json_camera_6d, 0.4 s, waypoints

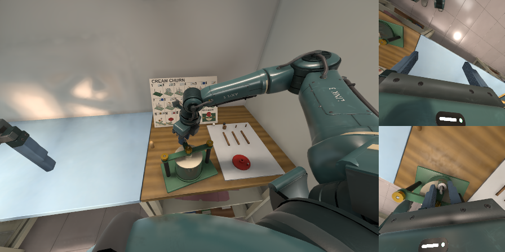R -23 57 544, -16 65 74, 63 -51 59, 29. L -323 88 219, 0 75 66, -91 27 -31, 110. Base. Camera 1411, 0 -75 -66
{"right": {"position": [-0.023, 0.057, 0.544], "rotation": [-0.759, -0.562, 0.330, 0.631, -0.508, 0.586], "gripper": 0.029}, "left": {"position": [-0.323, 0.088, 0.219], "rotation": [0.417, 0.597, -0.685, -0.909, 0.274, -0.314], "gripper": 0.110}, "base": [0.000, 0.000, 0.000]}

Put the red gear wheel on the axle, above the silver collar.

{"right": {"position": [-0.014, 0.032, 0.522], "rotation": [-0.708, -0.602, 0.369, 0.690, -0.479, 0.543], "gripper": 0.039}, "left": {"position": [-0.323, 0.088, 0.219], "rotation": [0.417, 0.597, -0.685, -0.909, 0.274, -0.314], "gripper": 0.110}, "base": [0.000, 0.000, 0.000]}
